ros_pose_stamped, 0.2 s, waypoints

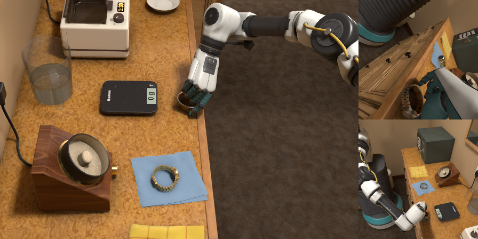R 407 -617 23, 42 -9 -90, -3 99 -11, 53, tips 15 1 125, 15 93 125, 6 44 74, -10 40 66, -21 39 60. Camera 540 274 917, -8 -67 -74, -100 5 7
pose: {position: {x: 0.4071, y: -0.6174, z: 0.0232}, orientation: {x: -0.027, y: 0.975, z: -0.050, w: 0.213}}
gripper: {position: 0.0526}
thumb: {thumb_x: 0.0145, thumb_y: 0.0006, thumb_z: 0.1245}
index: {index_x: 0.0152, index_y: 0.0925, index_z: 0.1253}
middle: {middle_x: 0.0060, middle_y: 0.0439, middle_z: 0.0743}
ring: {ring_x: -0.0096, ring_y: 0.0401, ring_z: 0.0661}
little: {little_x: -0.0213, little_y: 0.0388, little_z: 0.0596}

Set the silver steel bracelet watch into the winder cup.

gripper: {position: 0.0466}
thumb: {thumb_x: 0.0155, thumb_y: 0.0046, thumb_z: 0.1245}
index: {index_x: 0.0152, index_y: 0.0875, index_z: 0.1253}
middle: {middle_x: 0.0060, middle_y: 0.0439, middle_z: 0.0744}
ring: {ring_x: -0.0097, ring_y: 0.0405, ring_z: 0.0655}
little: {little_x: -0.0207, little_y: 0.0389, little_z: 0.0589}
